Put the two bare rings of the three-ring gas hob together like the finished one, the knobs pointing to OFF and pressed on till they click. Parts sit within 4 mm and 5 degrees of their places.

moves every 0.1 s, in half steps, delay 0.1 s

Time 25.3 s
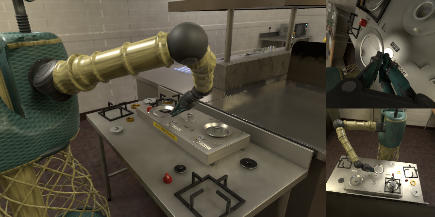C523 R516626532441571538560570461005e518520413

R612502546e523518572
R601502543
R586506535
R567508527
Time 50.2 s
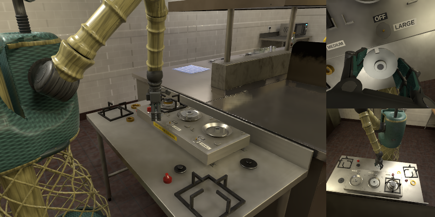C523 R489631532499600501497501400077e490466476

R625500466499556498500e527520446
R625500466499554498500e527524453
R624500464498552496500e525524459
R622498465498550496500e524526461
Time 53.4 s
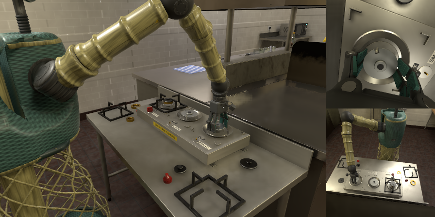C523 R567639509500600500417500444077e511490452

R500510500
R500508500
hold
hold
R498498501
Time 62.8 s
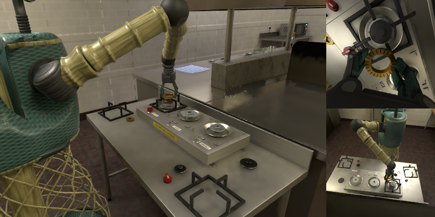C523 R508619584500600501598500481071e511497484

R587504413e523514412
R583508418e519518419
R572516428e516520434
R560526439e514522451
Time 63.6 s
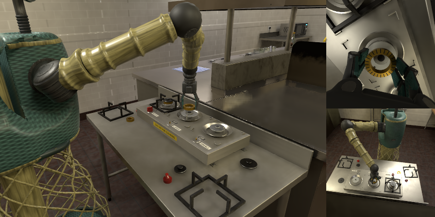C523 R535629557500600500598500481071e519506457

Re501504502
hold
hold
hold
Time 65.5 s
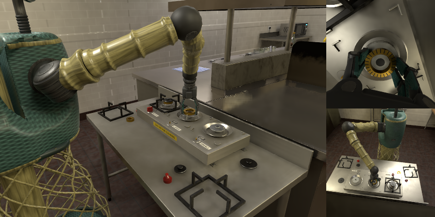C523 R535636558501600500598499481071e520509460

R498502501
hold
hold
R500498500
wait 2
R498498501
R498500501500500500519
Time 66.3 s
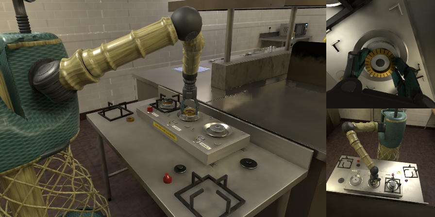C523 R535636558500600500598500481071e520509460

hold
hold
hold
R498492501
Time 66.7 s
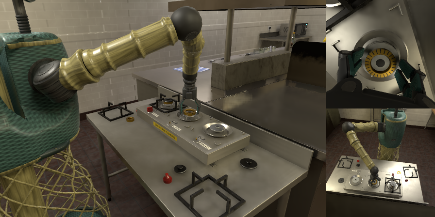C523 R535636558500600500598500481090e520509460

R498476501
R491458505500498500496
R476438518500494500500e488470495
R454430537500488500489e485466510
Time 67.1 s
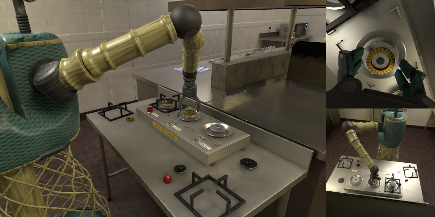C523 R535632558500600500598500481090e519506459

R429444557500480500500e484470536
R412466573500474500494e483478560
R405486577498472501500e484486575
R405494580500470500494e484494579
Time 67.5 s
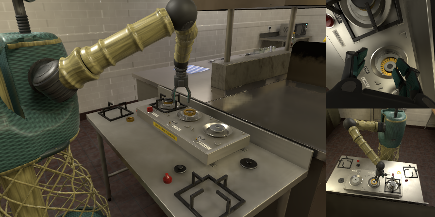C523 R521620569501600500600499495072e515500466

R404498578500466500500e484498579
R404500578500464500495e483502580
R404500578501462502500e479504582
R405500580501462502494e477508583
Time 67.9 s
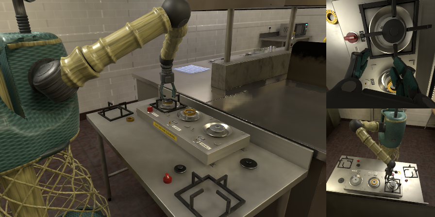C523 R501619586501600500598499520061e512499484

R405498580500462500500e475510582
R405500577500462500494e471512584
R404500578501464502500e468514584
R404504578501464502494e464516584
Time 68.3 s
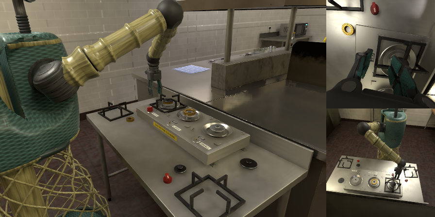C523 R480619603501600500588500547048e506501502

R405510577500466500500e462522585
R409524575500468500494e460530586
R418546570503472501500e462542585
R432564558503476501496e468550575
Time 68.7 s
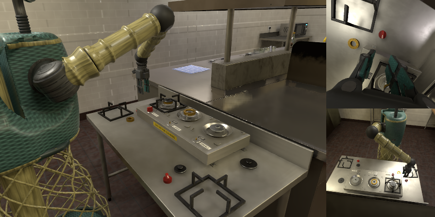C523 R460622619500600499574500567035e497505521

R456574536500482500500e479552557
R477570517500488500500e489546538
R492552507503494501500e497532520
R498530501e500518509
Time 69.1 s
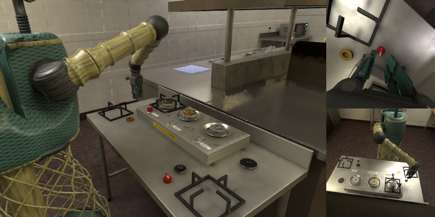C523 R449636628500600499563501577031e492516535

R500512500
hold
hold
hold
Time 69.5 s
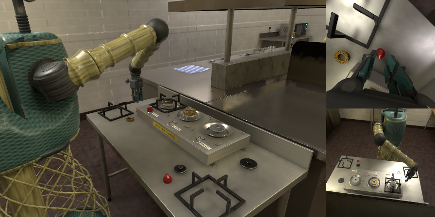C523 R449640629500600500563500578031e492518536

hold
R499524498
R499550498500498500500
R499568498e499542519
R502570499e499546519
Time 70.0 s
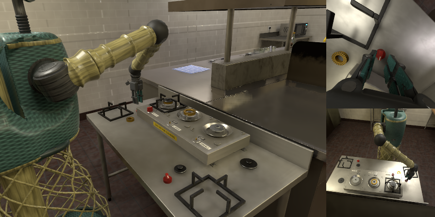C523 R449645628500600500562500578031e492521537

R502554499e499536514
R499534498e497522511
Re497506506
hold
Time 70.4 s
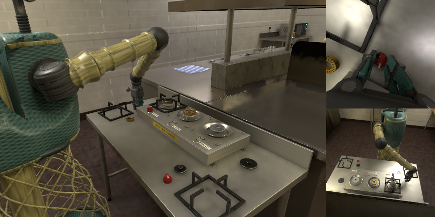C523 R449657628500600500562500578031e492528540

R500500500
R500502500500500500469
hold
hold
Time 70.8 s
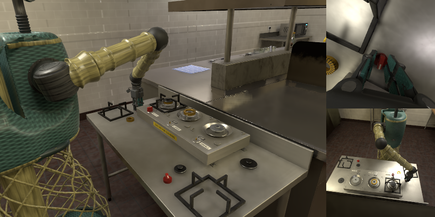C523 R449658628500600500562500578031e491528541

hold
hold
hold
R498476501
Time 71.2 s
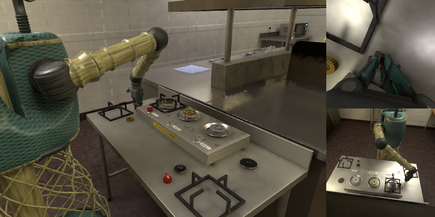C523 R449658628500600500562500578012e491528541

R498450501499498498500e504474486
R503420496499490498500
R507400487500484500500
R519386472498476501500e525434441
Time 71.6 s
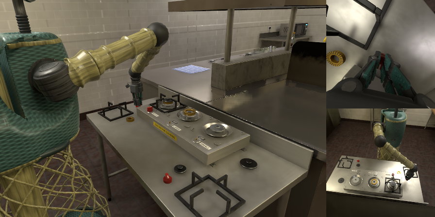C523 R449645628501600500558499581012e492523538

R530390447498470501500e537442422
R547414424498466501500e550452404
R559440404498462501500e557464391
R567468393498458501500e560482385
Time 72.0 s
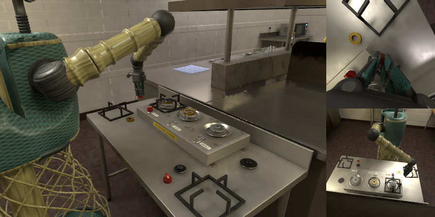C523 R457625615500600501538499592012e499510522

R570488386497456499500e558494381
R572500385497454499500e554502379
R572502385497452499500e551508376
R571502384497454499500e544510373
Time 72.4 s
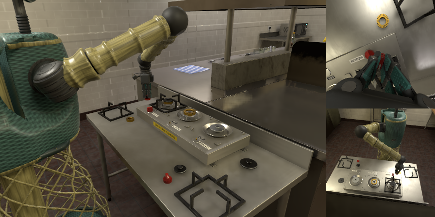C523 R472622592500600501506499600012e511507497

R571502384498454501500e537512368
R571500384498456501500e529514366
R571502384497458499500e522518365
R570504386497460499500e515522366
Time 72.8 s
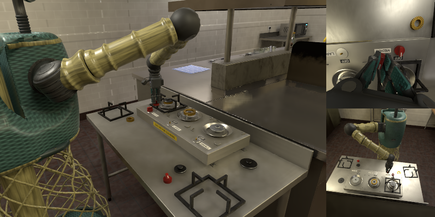C523 R487622567500600501473499596012e520510468

R567510390497464499500e508526370
R561518403497472499500e505530388
R551528415497478499500
R538536440499484498500
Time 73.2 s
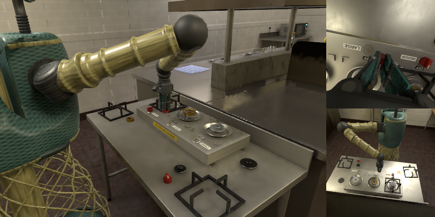C523 R500624545500600500451500587012e522515440

R523542462500490500500
R512536480497494499500
R505524493
R500510500500500500500
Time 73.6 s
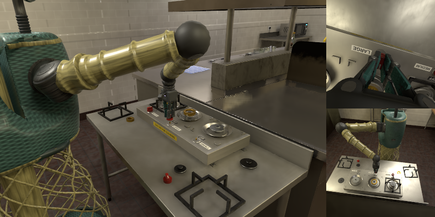C523 R505632537500600500445500583012e522520431

hold
hold
hold
hold
hold
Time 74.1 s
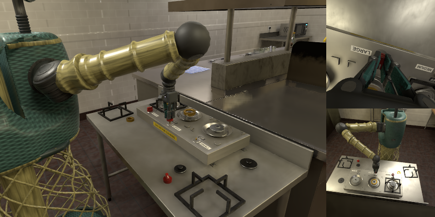C523 R505633537500600500445500584012e522520432

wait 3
R500506500
R499514498e503512501
R499516498e504516503
R500514500500498500500
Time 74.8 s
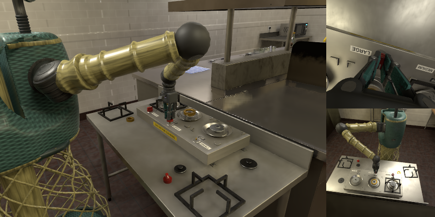C523 R505634537500600500445500584012e523521432

R498512501
R498512501500500500500
R498510501
R500508500
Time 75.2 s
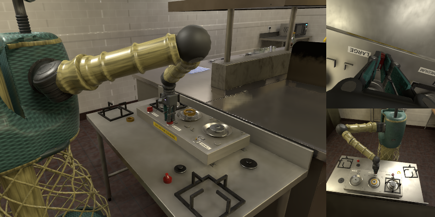C523 R505637537500600500445500583012e523523433

hold
hold
R500510500
R500516500
R500520500
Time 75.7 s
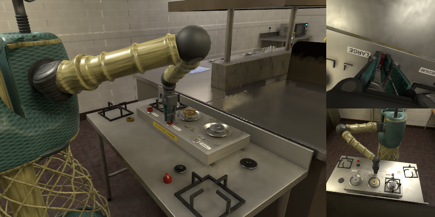C523 R505638537499600500445500583012e523523433

R500526500
hold
R499526498
hold
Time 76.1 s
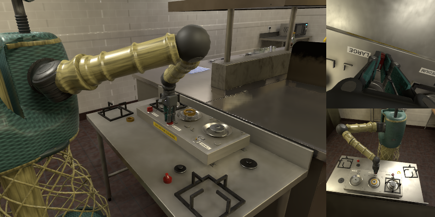C523 R505638537500600500445500583012e523523433

hold
R497518499
R497510499
R498504501
R498498501
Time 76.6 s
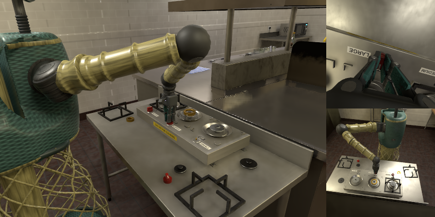C523 R505638537500600500445500583012e523523433

hold
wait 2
R498498501500500500519
hold
hold
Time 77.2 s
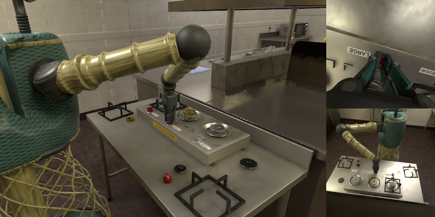C523 R505638537499600500445500583014e523523433

hold
R498488501
R498470501e496492489
R481458515500502500505e496484505
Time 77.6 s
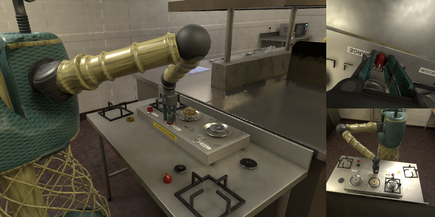C523 R505637537499600500445500583031e523522433

R449460540500506500500e498472542
R422470566500512500508e501470581
R406484579499516498500e501474609
R401494582500520500507e496476621
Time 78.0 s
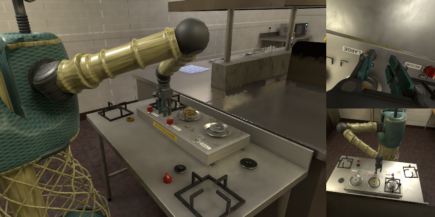C523 R496629545500600500449500586044e523517441

R400498580500524500500e491478624
R400498580501526502506e484482625
R399500583501526502500e480486625
R402502583503526501507e473490625
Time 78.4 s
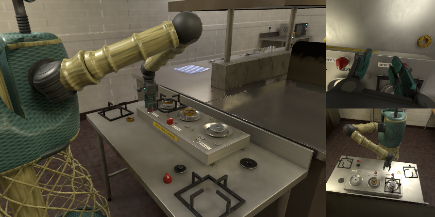C523 R475628562500600499464501593057e521512468

R401502582502526499500e465492624
R400508580500524500507e461498624
R403516581501522502500e456506623
R416532571503518501504e458516610
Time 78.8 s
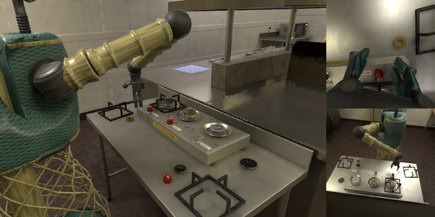C523 R453629580501600499482501598072e513510495

R434548554503514501500e464530593
R457552535501510502500e478534564
R482542517e490528535
R496526505e500518512
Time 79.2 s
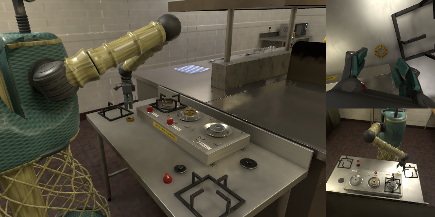C523 R439638592500600499493501600076e505515516

R502510499
R502502499502500499500
hold
hold
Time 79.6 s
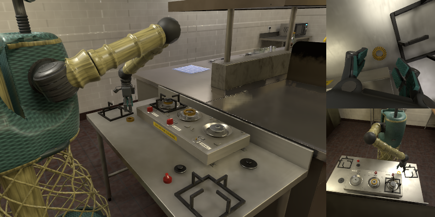C523 R438641592500600500494500600076e505517518

hold
hold
hold
R501516497
R503536494
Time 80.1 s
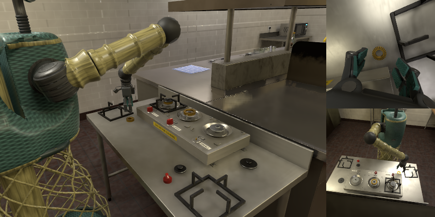C523 R438641592500600500494500600076e505517518

R503558494e505536513
R503568496e503548519
R501564497
R500550500
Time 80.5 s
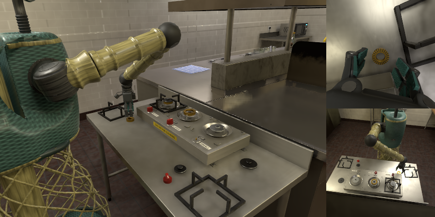C523 R439652591500600500494500600076e506524520

R498534501
R500520500
R500510500
hold
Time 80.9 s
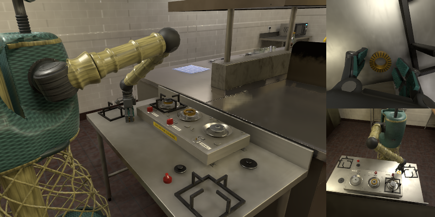C523 R439660591500600500494500600076e505529523

hold
R499498498500500500465
hold
R500500500
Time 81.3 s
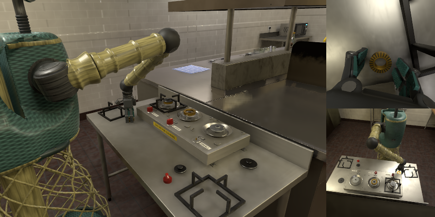C523 R439661591500600500494500600076e505529523

hold
hold
hold
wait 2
R500480500e504494491
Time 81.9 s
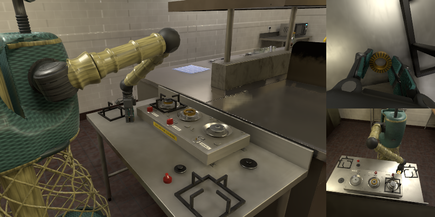C523 R439661591500600500494500600051e505529523

R498456501e505478484
R498426501e503454476
R500402500500502500500e501438468
R504386495500504500500e503430455
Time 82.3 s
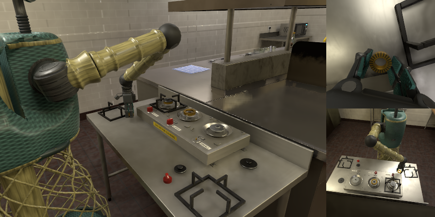C523 R439649591500600500494500600051e506524520

R515384490498504501500e508430443
R545408470498504501500e522446419
R578438450498504501500e535468398
R600470436500506500500e542488386
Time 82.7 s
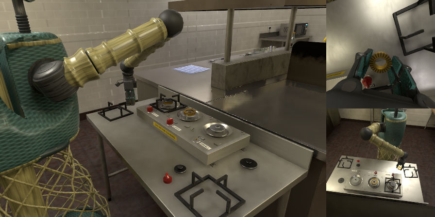C523 R445628587500600500497500600051e508510508

R608490431500506500500e540498387
R608500431498506501500e535506389
R605500433499506498500e531508390
R607500432499506498500e525512388
